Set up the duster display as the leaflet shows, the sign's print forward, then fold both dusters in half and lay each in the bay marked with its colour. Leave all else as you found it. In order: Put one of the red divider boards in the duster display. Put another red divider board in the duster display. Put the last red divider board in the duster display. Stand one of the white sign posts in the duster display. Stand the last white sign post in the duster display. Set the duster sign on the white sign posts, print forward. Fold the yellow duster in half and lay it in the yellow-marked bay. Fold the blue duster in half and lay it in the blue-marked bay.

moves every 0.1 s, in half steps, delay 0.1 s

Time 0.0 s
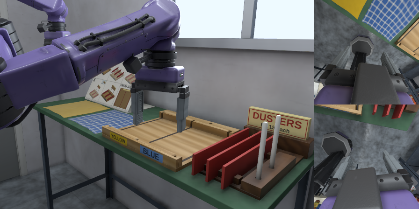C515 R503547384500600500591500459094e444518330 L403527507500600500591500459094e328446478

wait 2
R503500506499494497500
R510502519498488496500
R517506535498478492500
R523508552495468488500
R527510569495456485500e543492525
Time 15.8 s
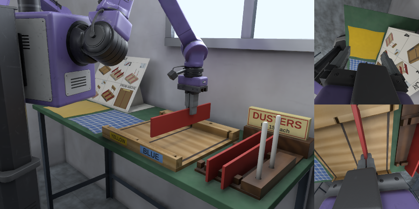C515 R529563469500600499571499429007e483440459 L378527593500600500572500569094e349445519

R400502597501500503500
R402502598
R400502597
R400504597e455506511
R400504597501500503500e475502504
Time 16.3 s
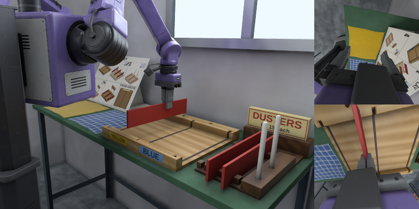C515 R509564489500600498571499429007e467441465 L378527593500600500572500569094e349445519

R403502596e493502500
R410502591e501504505
R431512571e514508512
R454522547e524512518
R476522525e529510514
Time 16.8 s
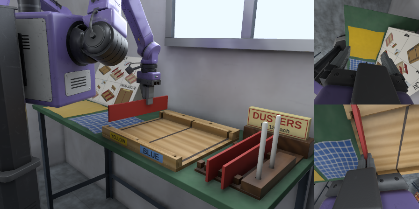C515 R490566507499600498571499429007e463442467 L378527593500600500572500569094e349445519

Re524504507
R497504505
hold
hold
hold
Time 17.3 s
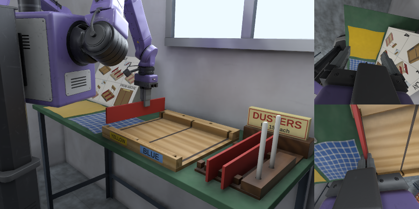C515 R488568509498600499571500429007e467443469 L378527593500600500572500569094e349445519

hold
hold
R501502498
R500506500497500501500
R500510500
R500512500
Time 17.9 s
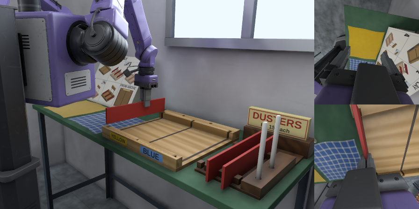C515 R488569509498600498571500429007e467444469 L378527593500600500572500569094e349445519

R502510501
R503508502
R502508504
R503510502
R502510501501500498500
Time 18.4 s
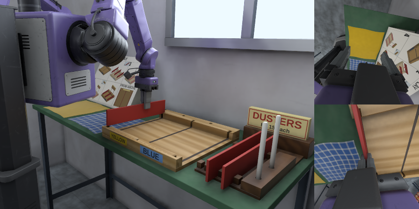C515 R489571510498600498571500429007e468445471 L378527593500600500572500569094e349445519

R500512500
R498512499503500499500
R497512498503500499500
R498512499
R499512497501500498500
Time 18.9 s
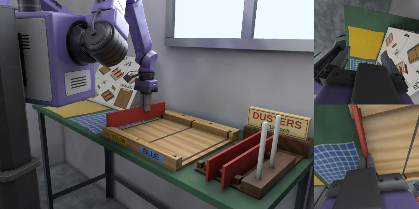C515 R489574510499600499571500429007e468446473 L378527593500600500572500569094e349445519

R501512498501500498500
R498512499
R498512499
R500512500
R501510498
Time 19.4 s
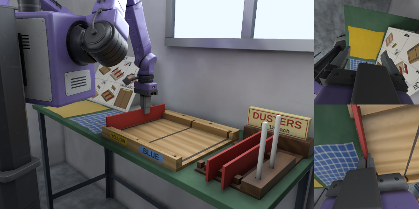C515 R489576509500600500571500429007e469448474 L378527593500600500572500569094e349445519

hold
R500502500
hold
hold
R500502500500500500529
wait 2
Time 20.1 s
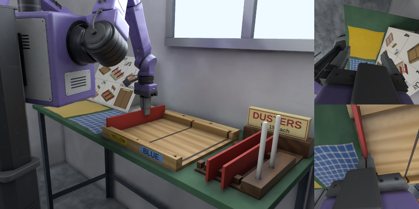C515 R489577509500600500571500429014e469448475 L378527593500600500572500569094e349445519

hold
R500484500
R500456500
R506424494
R515402481
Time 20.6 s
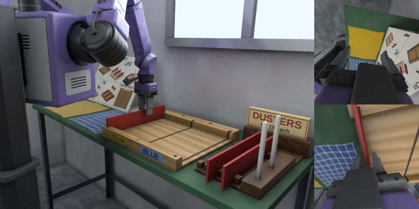C515 R489576510500600500571500429036e468447473 L378527593500600500572500569094e349445519

R536406461
R562432437
R582464418
R594488406
R597498404
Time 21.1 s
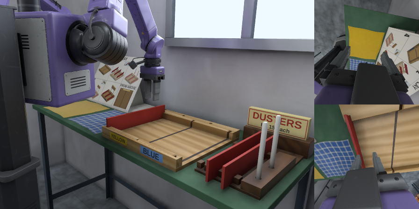C515 R497559501500600500571500429036e469437458 L377527593500600500572500569094e349445519

R598502402
R596502403
R597504401
R598502402
R598504402
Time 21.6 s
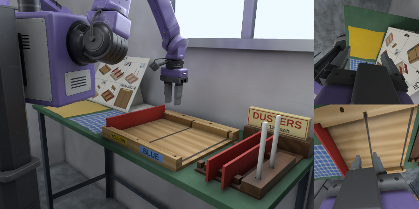C515 R518558481499600501571501429036e481435448 L378527593500600500572500569094e349445519

R598502402
R598502402e544512477
R599502400e537514496
R599502400e537518512
R600502403e542522515
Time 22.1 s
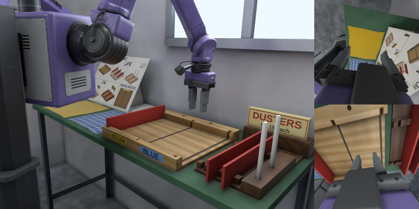C515 R538559460499600501571501429036e492437440 L378527592500600500572500569094e349445519

R600502403e547528518
R598502402e553532517
R597502404e557532501
R586500416e553530484
R567500432e542526483
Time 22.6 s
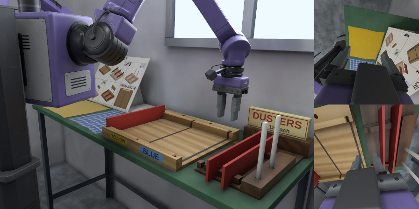C515 R559559440499600500571501429036e502442442 L378527593500600500572500569094e349445519

R545500454e528518495
R524500475e516512509
R510500490e507506511
Re502504508
hold
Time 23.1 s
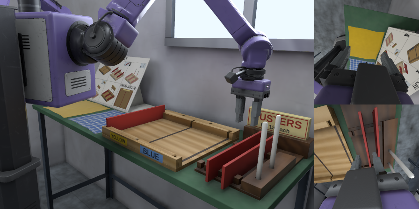C515 R568559431500600500571500429036e508446441 L378527593500600500572500569094e349445519

hold
R500524500
R500550500
R501574498
R503584499
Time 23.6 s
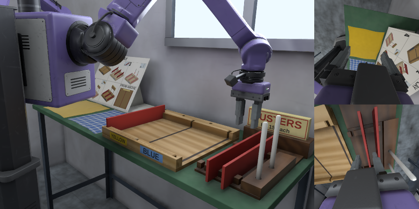C515 R568563430500600500571500429036e510448441 L378527593500600500572500569094e349445519

R503578499
R501564498
R498538499
hold
hold
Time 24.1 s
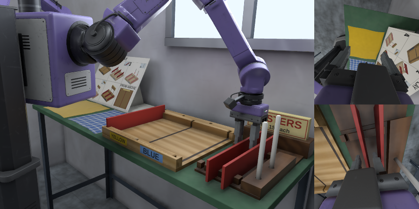C515 R568578430500600500571500429036e519456440 L378527593500600500572500569094e349445519

hold
hold
hold
R500500500500500500464
hold
hold
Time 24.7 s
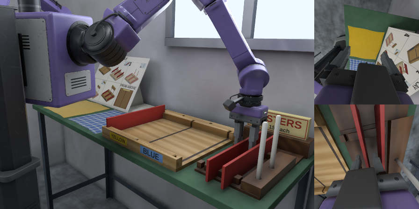C515 R568578430500600500571500429019e519456439 L378527593500600500572500569094e349445519

hold
hold
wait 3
R500468500
R498438503
R482414519498500499500
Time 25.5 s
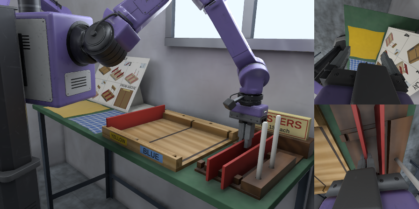C515 R568577430500600500571500429007e519455439 L378527593500600500572500569094e349445519

R456416539
R430440566e421452549
R411470585499500502500
R401494595
R398504600
